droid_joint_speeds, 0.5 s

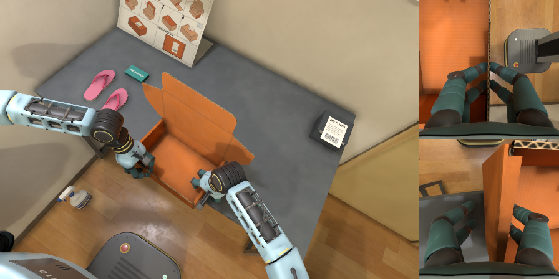R joints 82 38 -93 99 88 -74 -27, 475 -90 789, 1 20 -98, 5 98 20, 47, tips 19 -31 131, 19 32 131, -19 31 131, -19 -31 131. L joints 93 55 -102 119 98 -62 57, 406 108 823, -2 -37 -93, -100 5 0, 0, tips 19 5 130, 19 -7 130, -19 -7 130, -19 5 131. Torso joints 587. Base. Camera 273 -131 1564, 42 15 -90, 52 -85 11

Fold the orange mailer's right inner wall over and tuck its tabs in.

[-0.02, 0.37, 0.27, 0.15, 0.41, 0.18, -0.30, 0.74, 0.000, 0.019, -0.001, 0.000, -0.022, -0.002, 0.000, -0.022, -0.002, 0.000, 0.024, 0.000, 0.00, 0.00, 0.00, 0.00, 0.00, 0.00, 0.00, 1.00, 0.000, 0.000, 0.000, 0.000, 0.000, 0.000, 0.000, 0.000, 0.000, 0.000, 0.000, 0.000, 0.001, 0.000, 0.000, 0.000]
